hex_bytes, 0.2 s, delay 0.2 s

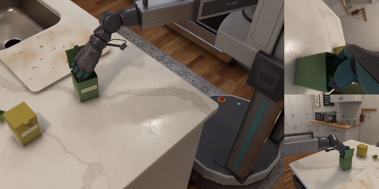R -202 898 882, -45 89 10, -27 -2 -96, 9, tips 15 28 122, 15 68 123, 7 36 86, -8 31 78, -18 32 69. Camera 991, 2 75 66, 100 -2 0

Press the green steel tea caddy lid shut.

7E18047BD800800800E7C800800800800800800800800800800800800800800800
